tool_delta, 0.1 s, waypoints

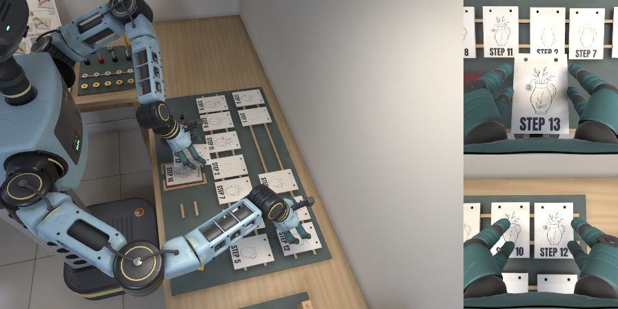R 227 824 344, 53 84 13, 23 1 -97, 80, tips 19 -48 131, 19 48 131, -19 49 131, -19 -48 131. L -79 796 567, 46 88 10, 22 0 -98, 74, tips 19 45 131, 19 -45 131, -19 -48 131, -19 47 131. Base. Camera 1711, 4 82 58, 100 -5 0

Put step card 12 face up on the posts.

R511528537500503500501t500500500i500500500m500500500r500500500 L464511496500496500501t500500500i500500500m500520499r500479499 B500501500
